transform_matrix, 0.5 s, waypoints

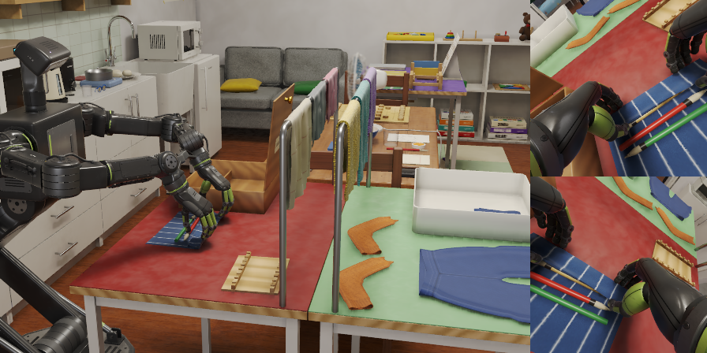R 552 -91 817, -15 13 -98, 99 6 -15, 35, tips 15 22 124, 21 72 125, 4 73 125, -12 73 122, -27 75 109. L 551 62 819, -12 -13 -98, -99 6 12, 36, tips 15 -21 124, 21 -73 125, 4 -72 126, -13 -73 122, -27 -75 109. Base. Camera 1137 -1747 1527, -22 93 -30, 97 22 -1
right matrix: -0.044 0.987 -0.155 0.552 0.989 0.065 0.131 -0.091 0.140 -0.147 -0.979 0.817; gripper: 0.035; thumb: 0.015 0.022 0.124; index: 0.021 0.072 0.125; middle: 0.004 0.073 0.125; ring: -0.012 0.073 0.122; little: -0.027 0.075 0.109
left matrix: -0.040 -0.992 -0.124 0.551 -0.990 0.056 -0.128 0.062 0.134 0.117 -0.984 0.819; gripper: 0.036; thumb: 0.015 -0.021 0.124; index: 0.021 -0.073 0.125; middle: 0.004 -0.072 0.126; ring: -0.013 -0.073 0.122; little: -0.027 -0.075 0.109
base: 0.000 0.000 0.000

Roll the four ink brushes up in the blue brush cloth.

right matrix: -0.047 0.989 -0.137 0.568 0.989 0.065 0.130 -0.091 0.137 -0.129 -0.982 0.812; gripper: 0.034; thumb: 0.015 0.023 0.124; middle: 0.003 0.072 0.125; ring: -0.012 0.072 0.122; little: -0.027 0.073 0.109
left matrix: -0.040 -0.992 -0.122 0.568 -0.990 0.055 -0.127 0.063 0.133 0.116 -0.984 0.814; gripper: 0.033; thumb: 0.016 -0.022 0.124; index: 0.021 -0.071 0.125; middle: 0.004 -0.070 0.126; ring: -0.013 -0.070 0.122; little: -0.028 -0.073 0.109
